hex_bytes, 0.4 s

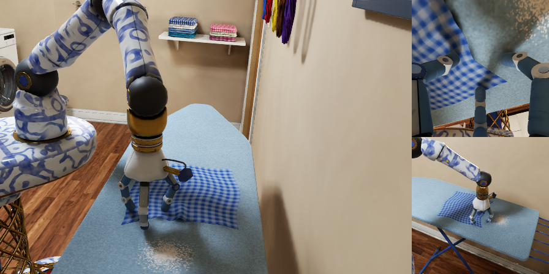R -92 460 662, 1 100 0, -85 0 -53, 65, tips 0 -41 146, 35 20 146, -35 20 146. Camera 1358, 3 39 92, 100 -7 0

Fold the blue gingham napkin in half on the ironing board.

7FF7FC83F80080080092480082D7FA7CB7DF7FA8377E47F9
